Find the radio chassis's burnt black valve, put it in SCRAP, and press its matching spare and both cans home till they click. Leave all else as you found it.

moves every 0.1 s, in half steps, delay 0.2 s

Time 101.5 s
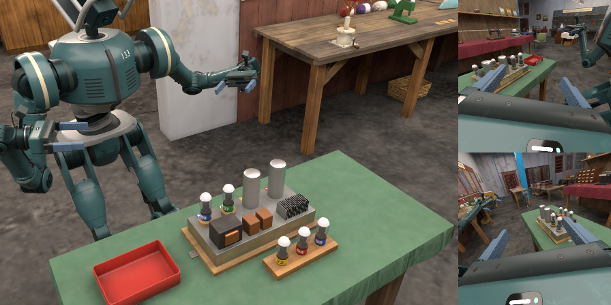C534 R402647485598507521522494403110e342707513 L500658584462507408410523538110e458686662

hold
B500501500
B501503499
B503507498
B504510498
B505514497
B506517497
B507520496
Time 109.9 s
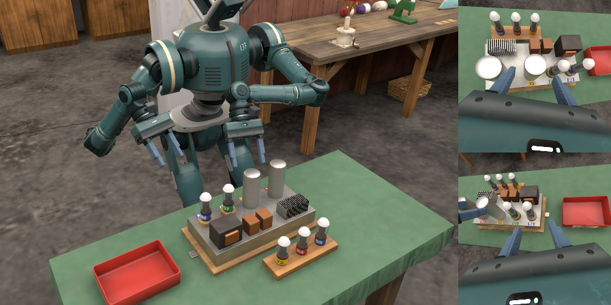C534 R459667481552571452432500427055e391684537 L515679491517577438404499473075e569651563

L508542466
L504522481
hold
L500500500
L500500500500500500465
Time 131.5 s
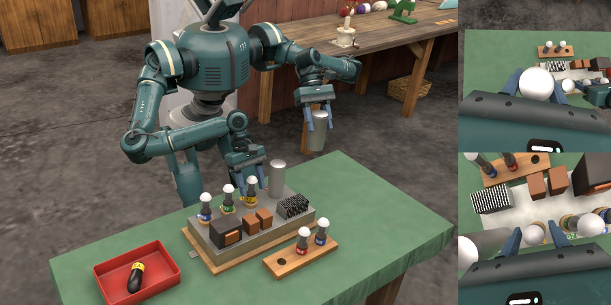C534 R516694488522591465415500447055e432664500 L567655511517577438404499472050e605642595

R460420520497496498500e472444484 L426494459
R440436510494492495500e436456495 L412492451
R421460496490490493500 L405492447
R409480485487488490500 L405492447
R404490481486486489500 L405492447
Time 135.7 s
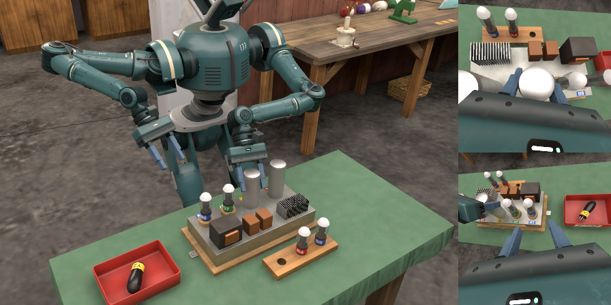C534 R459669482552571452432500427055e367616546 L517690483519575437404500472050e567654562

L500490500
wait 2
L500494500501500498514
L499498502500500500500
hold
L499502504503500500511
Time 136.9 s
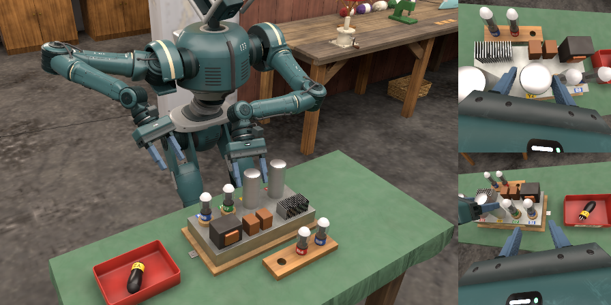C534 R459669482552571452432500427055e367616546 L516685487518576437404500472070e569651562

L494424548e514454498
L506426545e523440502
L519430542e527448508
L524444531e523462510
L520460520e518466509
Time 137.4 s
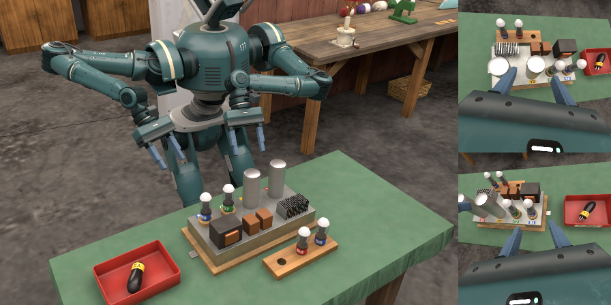C534 R459669482552571452432500427055e367616546 L515664500518575437404500472070e574638563

L512478511e512478507
hold
hold
hold
hold
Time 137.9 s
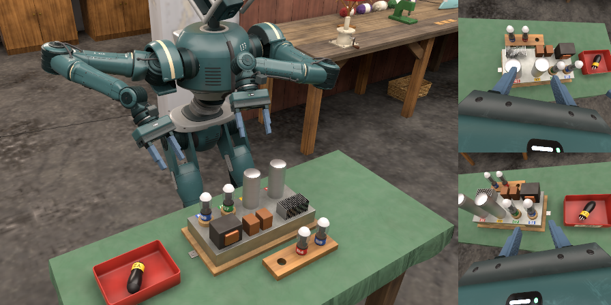C534 R459669482552571452432500427055e367616546 L519657504518575437404500472070e577634564

hold
hold
hold
hold
hold
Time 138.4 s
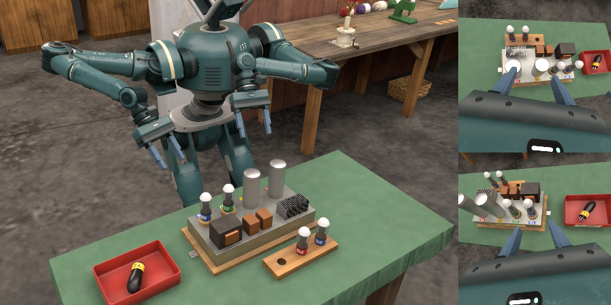C534 R459669482552571452432500427055e367616546 L519657504518576437404500472070e576634564

hold
hold
hold
hold
hold
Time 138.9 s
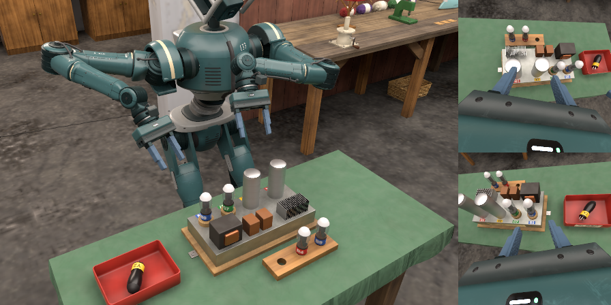C534 R459669482552571452432500427055e367616546 L519657504518576437404500472070e576634564

done
